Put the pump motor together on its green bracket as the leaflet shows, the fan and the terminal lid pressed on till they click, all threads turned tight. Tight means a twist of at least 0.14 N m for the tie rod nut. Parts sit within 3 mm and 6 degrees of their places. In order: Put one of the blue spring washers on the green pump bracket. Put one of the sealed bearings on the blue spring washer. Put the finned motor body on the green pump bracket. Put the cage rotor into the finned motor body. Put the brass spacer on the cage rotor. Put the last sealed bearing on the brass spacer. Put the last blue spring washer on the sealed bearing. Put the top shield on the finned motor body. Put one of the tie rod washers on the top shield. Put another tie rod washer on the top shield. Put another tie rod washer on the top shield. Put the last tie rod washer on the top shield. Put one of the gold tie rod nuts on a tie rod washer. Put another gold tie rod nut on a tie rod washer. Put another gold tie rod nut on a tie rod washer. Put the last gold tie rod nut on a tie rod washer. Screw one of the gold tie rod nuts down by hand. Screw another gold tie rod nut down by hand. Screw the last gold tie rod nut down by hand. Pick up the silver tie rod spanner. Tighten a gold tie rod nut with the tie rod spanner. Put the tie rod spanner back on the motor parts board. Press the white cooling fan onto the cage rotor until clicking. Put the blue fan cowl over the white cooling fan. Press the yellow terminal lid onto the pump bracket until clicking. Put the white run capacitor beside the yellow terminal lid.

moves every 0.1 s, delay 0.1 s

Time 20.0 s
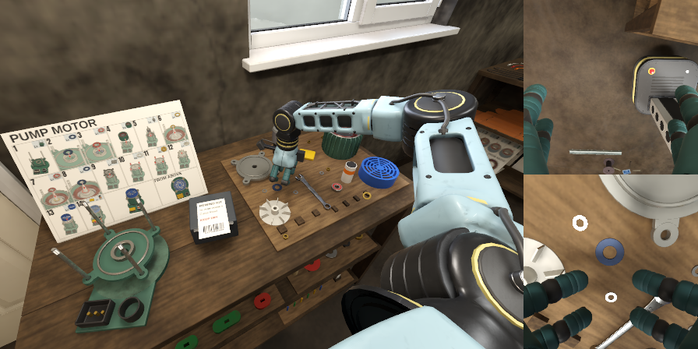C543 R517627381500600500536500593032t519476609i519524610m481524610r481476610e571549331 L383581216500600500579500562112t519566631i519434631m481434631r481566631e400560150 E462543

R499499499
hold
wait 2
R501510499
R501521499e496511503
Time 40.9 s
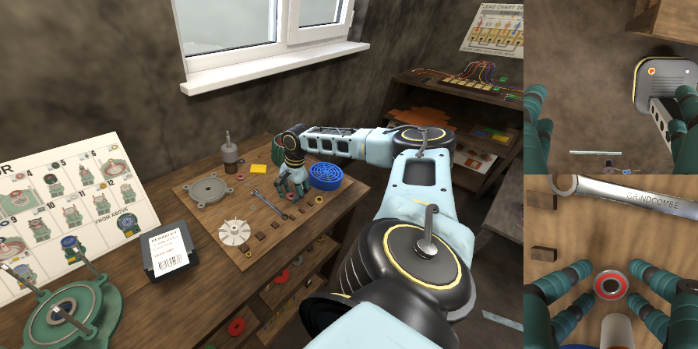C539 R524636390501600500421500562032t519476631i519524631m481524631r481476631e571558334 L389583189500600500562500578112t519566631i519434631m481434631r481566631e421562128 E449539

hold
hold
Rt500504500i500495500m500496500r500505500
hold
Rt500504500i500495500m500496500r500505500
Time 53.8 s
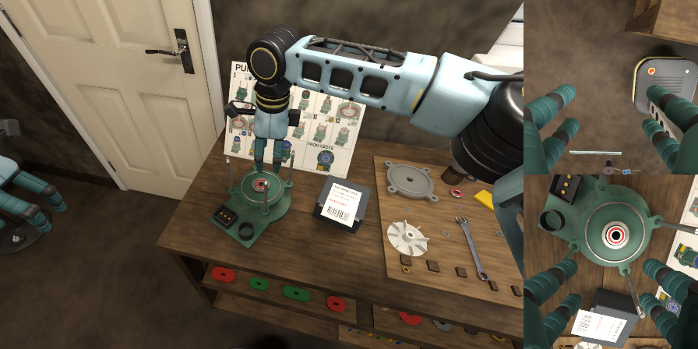C548 R504589345500600507512493599058t519463631i519537631m481537631r481463631e568535296 L405579299500600500600500493063t519540631i519460631m481460631r481540631e373558238 E504548

R516490484505476500500 Lt500498500i500502500m500502500r500498500
R516495484504476500500 Lt500490499i500515498m500515498r500485498
R517497484504476501500 Lt500502500i500497500m500497500r500503500
R517499484504476501500
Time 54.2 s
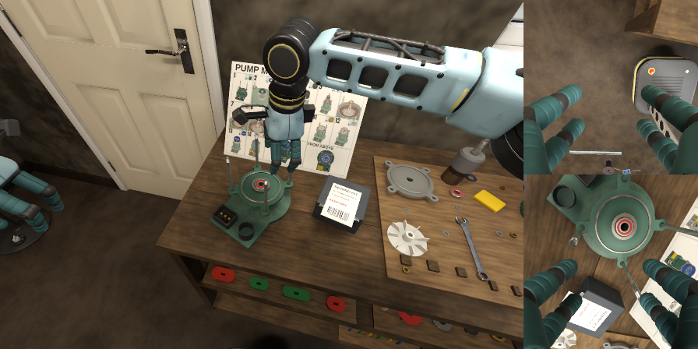C548 R510584340497599513482487598058t519463631i519537631m481537631r481463631e577534294 L405580299500600500600500493050t519534631i519467631m481467631r481533631e373558238 E504548

R517501484504476502500
R517502485504476502500e528504489
R517502485504476502500e528504488
R516503485504476502500
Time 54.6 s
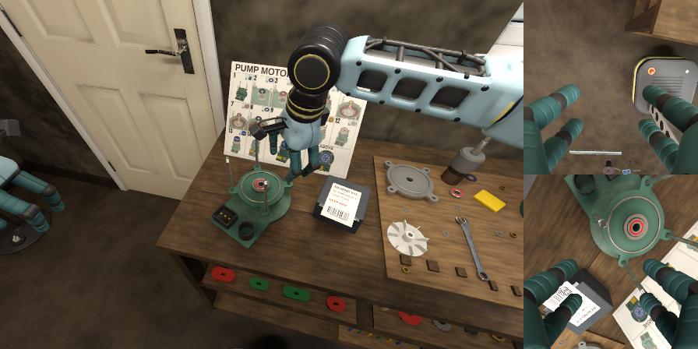C548 R514584335492598516458482589058t519463631i519537631m481537631r481463631e587535291 L405579299500600500600500493056t519536631i519464631m481464631r481536631e373558238 E504548

R516503484504476502500
R516504485503476503500
R517504485503476503500
R517504485503476503500
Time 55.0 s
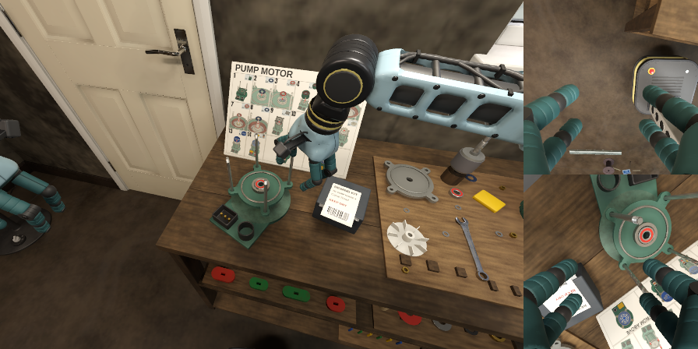C548 R519586331485597518436477573058t519463631i519537631m481537631r481463631e596537286 L405580299500600500600500493057t519536631i519464631m481464631r481537631e373559238 E504548

R517504485503476503500
R516504485502476504500
R517505485502476504500
R517504485502476504500
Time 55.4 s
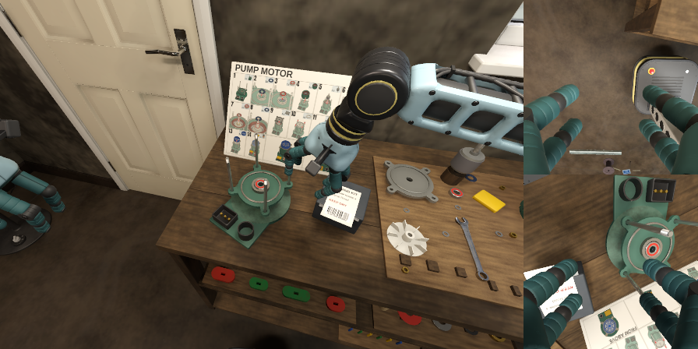C548 R523587327478596517422472556058t519463631i519537631m481537631r481463631e604541281 L405580299500600500600500493057t519536631i519463631m481463631r481537631e373559238 E504548

R517504485502476504500
R516504485501476504500e518509482
R516504486501476504500e517507482
R515504487501478504500
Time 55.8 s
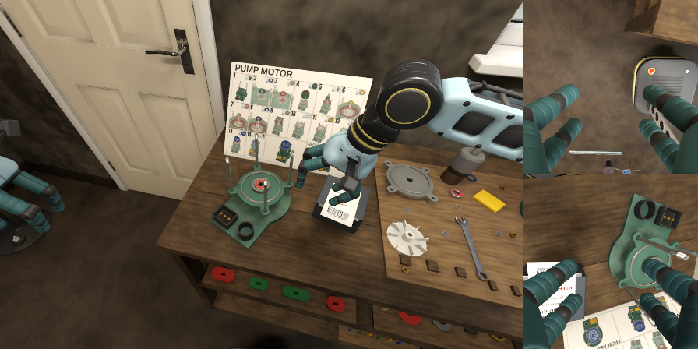C548 R529588322469594511410467530058t519463631i519537631m481537631r481463631e610545275 L405580299500600500600500493057t519536631i519463631m481463631r481537631e373559238 E504548

R514504488500480504500
R510503491500486503500
hold
hold
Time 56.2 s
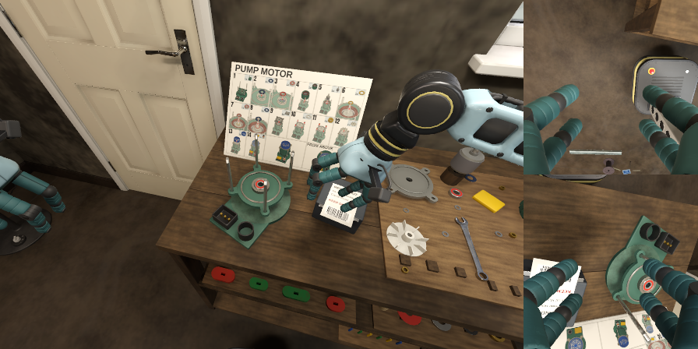C548 R533590318463593504408463509058t519463631i519537631m481537631r481463631e614547271 L405580299500600500600500493057t519536631i519463631m481463631r481537631e373559238 E504548

hold
hold
hold
B500498500
B500494499
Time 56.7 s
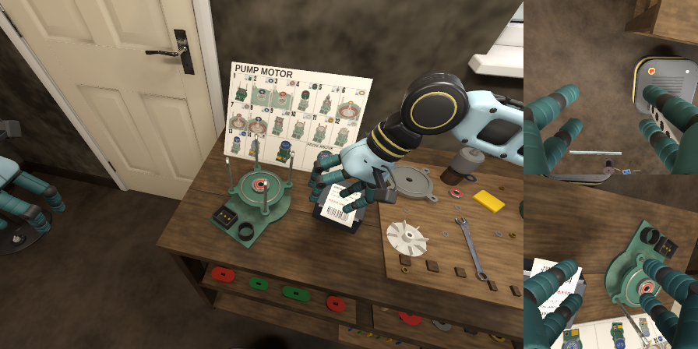C548 R534590318462593503408462506058t519463631i519537631m481537631r481463631e615548270 L405580299500600500600500493057t519536631i519463631m481463631r481537631e373559238 E504548

B500487498
B500479496
B499472495
B499465494
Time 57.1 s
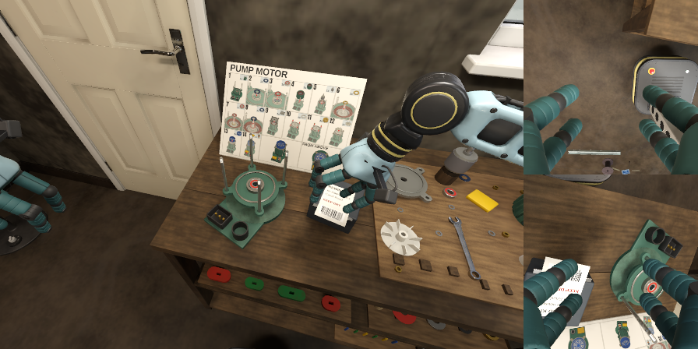C548 R534590318463593503407463506058t519463631i519537631m481537631r481463631e616548270 L405580299500600500600500493057t519536631i519463631m481463631r481537631e374558238 E504548

B499459493
B499453492
B499448492
B499443491
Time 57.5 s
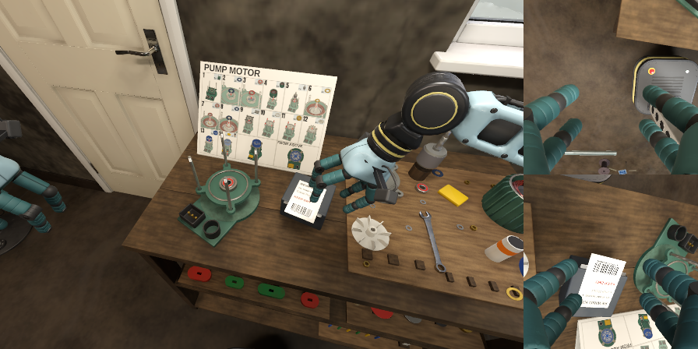C548 R534590318463593503408463506058t519463631i519537631m481537631r481463631e616548270 L405580299500600500600500493057t519536631i519463631m481463631r481537631e374559238 E504548

B498439490
B498436489
B498433488
B498430488
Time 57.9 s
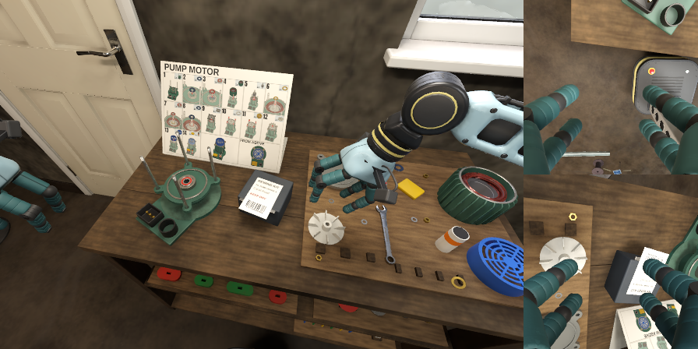C548 R534590318463593503408462506058t519463631i519537631m481537631r481463631e615548270 L405580299500600500600500493057t519536631i519463631m481463631r481537631e373559238 E504548

B498428488
B498428488
B498428488
R500499499 B498428488
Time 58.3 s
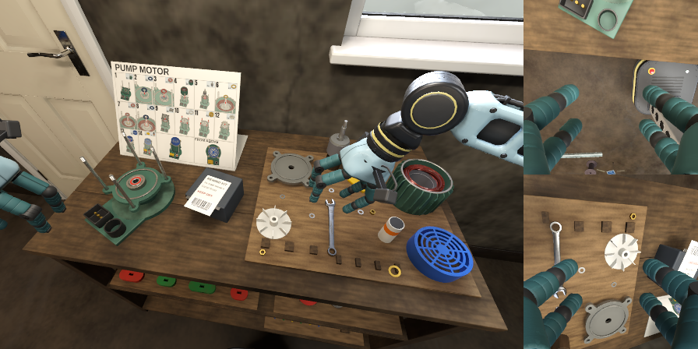C548 R534590318462593503408462506058t519463631i519537631m481537631r481463631e615548270 L405580299500600500600500493057t519536631i519463631m481463631r481537631e373559238 E504548

B498430488
B498432489
B498435489
B498438489
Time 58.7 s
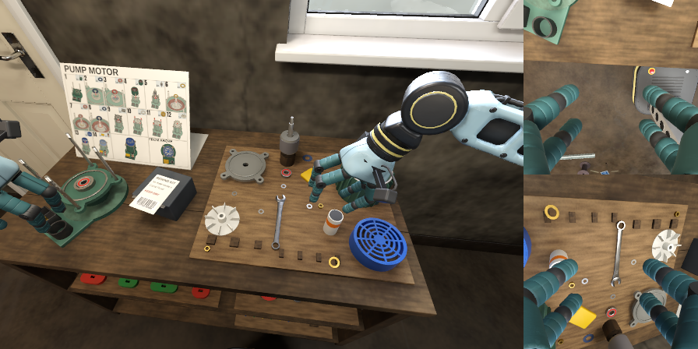C548 R533590318462593503408462506058t519463631i519537631m481537631r481463631e614548270 L404580299500600500600500493057t519536631i519463631m481463631r481537631e373559238 E504548

B499442490
B499447491
B499453492
B499458493
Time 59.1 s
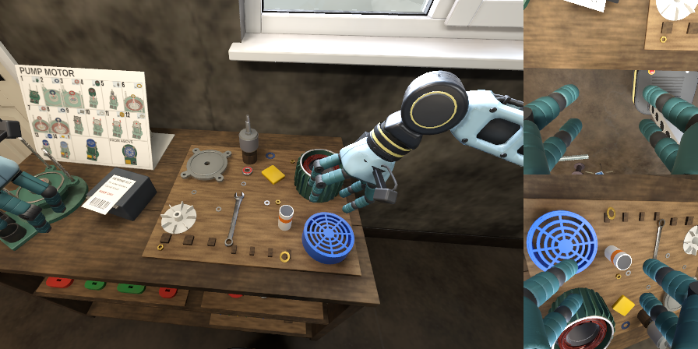C548 R533590318462593503408462506058t519463631i519537631m481537631r481463631e614548270 L404580299500600500600500493057t519536631i519463631m481463631r481537631e372559238 E504548

B499464494
B499471495
B500478496
B500484498
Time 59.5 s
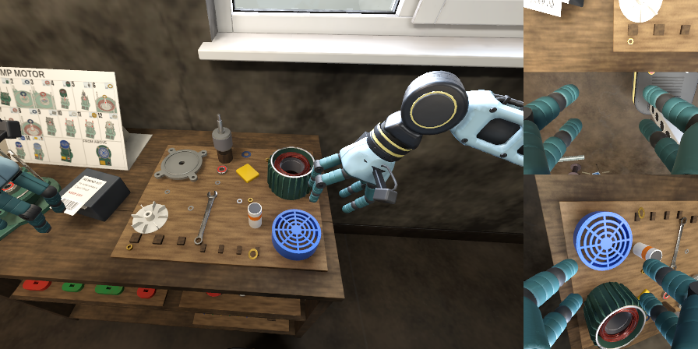C548 R533590318462593503408462506058t519463631i519537631m481537631r481463631e614548270 L404580299500600500600500493057t519536631i519463631m481463631r481537631e372559238 E504548

B500492499
hold
hold
hold
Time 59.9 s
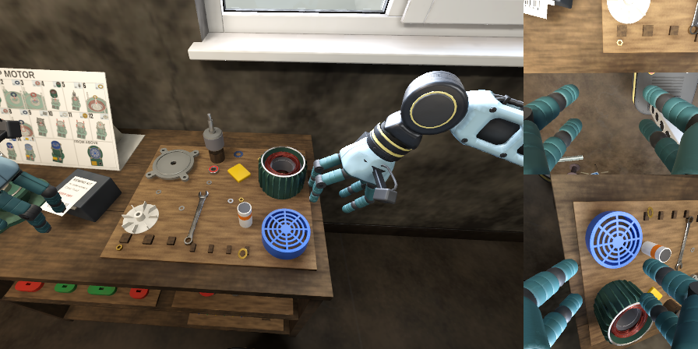C548 R533590318462593503408462506058t519463631i519537631m481537631r481463631e614548270 L404580299500600500600500493057t519536631i519463631m481463631r481537631e372559238 E504548

hold
hold
R500503510 L507501509500500499500
R497506523 L513504520500500498500
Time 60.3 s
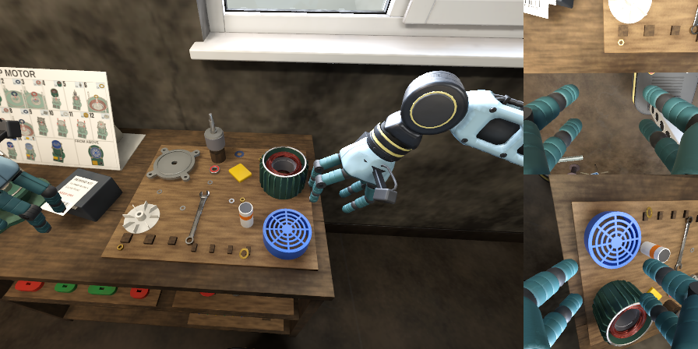C548 R533590318462593503408462506058t519463631i519537631m481537631r481463631e615548270 L405580299500600500600500493057t519536631i519463631m481463631r481537631e373559238 E504548

R495510540 L528508531500500496500
R494513553 L542510536500500494500
R493515561 L554512538500500493500
R493517564e463505534 L560512537500500493500
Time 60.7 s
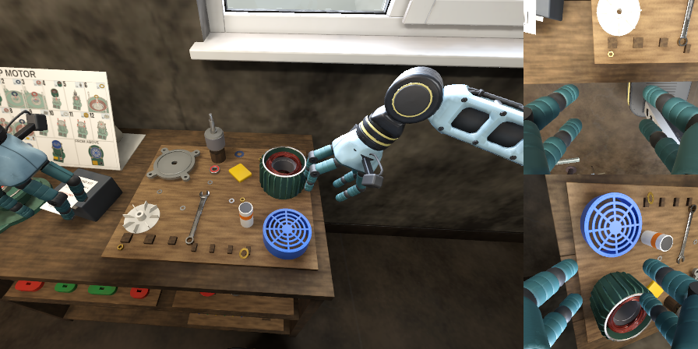C548 R532592328462593502408462506058t519463631i519537631m481537631r481463631e610549276 L411582307503600499600497493057t519536631i519463631m481463631r481537631e373553246 E504548

R492517566e457505535 L562512537500500493500
R492517565e454505532 L563513537501500492500
R493515560 L563513537501500492500
R494513552 L563513537501500492500e529478550
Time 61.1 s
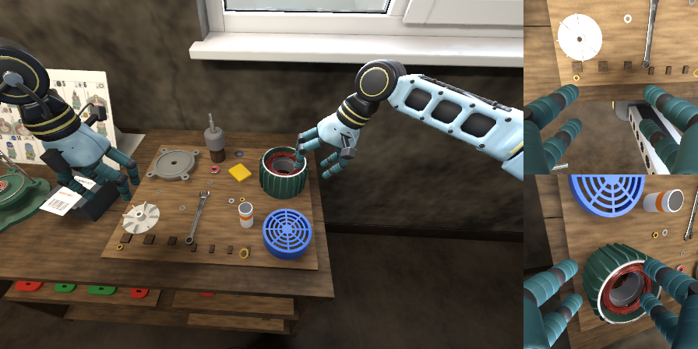C548 R529598349462593501408462506058t519463631i519537631m481537631r481463631e597551287 L430586319510600498599490493057t519536631i519463631m481463631r481537631e377543261 E504548

R496508535 L563512537501500492500
L564512537501500492500
L564512537501499492500
R501500501 L564512537501499492500
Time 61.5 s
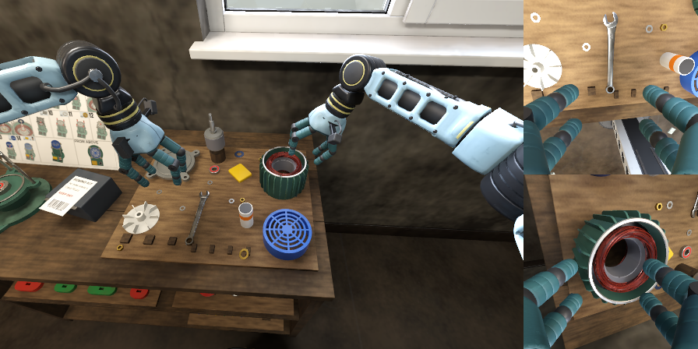C548 R528601361462593501408462506058t519463631i519537631m481537631r481463631e585552293 L447590330516599498598484493057t519536631i519463631m481463631r481537631e387537277 E504548

L564513538501500492500
L564513538501500492500
L564513538501500492500e553506537
L564513538501500492500
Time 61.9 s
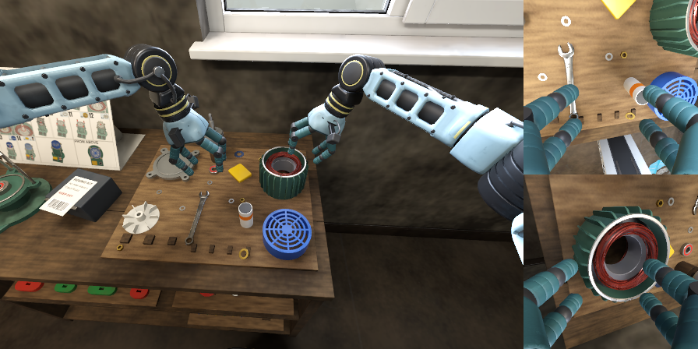C548 R528602363463593503408462506058t519463631i519537631m481537631r481463631e585552293 L469594344525597497597475493057t519536631i519463631m481463631r481537631e401537292 E504548

L563513538501499492500
L562513537501499492500
L558512534501499493500
L550510528502500494500
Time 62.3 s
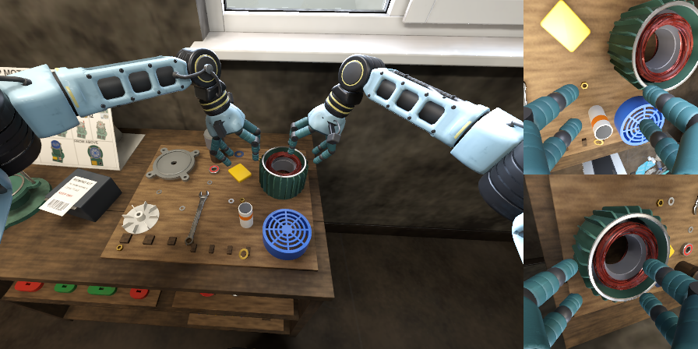C548 R528601363463593503408462506058t519463631i519537631m481537631r481463631e585552293 L489599356532595496594468494057t519536631i519463631m481463631r481537631e420540302 E504548

L534507518
L519503509
hold
L502500500501499499500
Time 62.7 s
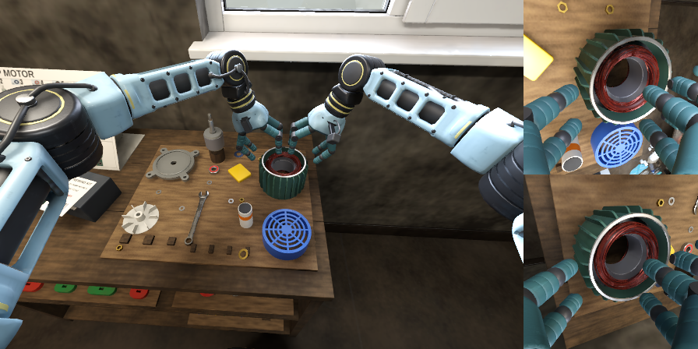C548 R527601362462593503408462506058t519463631i519537631m481537631r481463631e584552293 L502601364536593497593463493057t519536631i519463631m481463631r481537631e433545305 E504548

hold
hold
hold
hold
